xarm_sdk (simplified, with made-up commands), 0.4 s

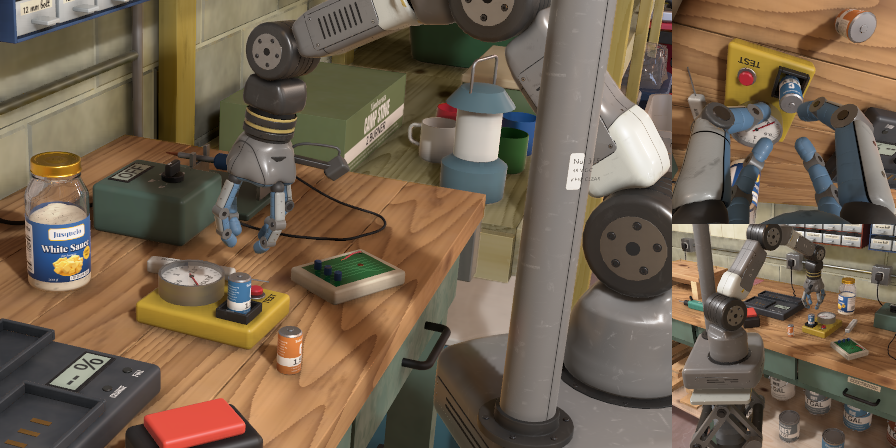R 335 338 132, 3 14 -99, -42 90 12, 35, tips 0 -24 123, 25 0 123, 0 24 123, -24 0 123. Camera -881 589 640, 89 -26 -37, -26 -96 6
arm.set_servo_cartesian([335.3, 338.3, 132.3, 173.3, 5.2, -155.3])
arm.set_gripper_position(233)
arm.move_thumb(0.0, -24.4, 122.8)
arm.move_index(24.6, 0.0, 123.1)
arm.move_middle(0.0, 23.6, 123.4)
arm.move_ring(-24.0, 0.0, 123.2)

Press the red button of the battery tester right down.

arm.set_servo_cartesian([367.7, 320.8, 110.6, 172.5, 3.1, -154.8])
arm.set_gripper_position(140)
arm.move_thumb(0.0, -18.0, 123.3)
arm.move_index(17.0, 0.0, 123.1)
arm.move_middle(0.0, 14.8, 123.5)
arm.move_ring(-16.4, 0.0, 123.3)
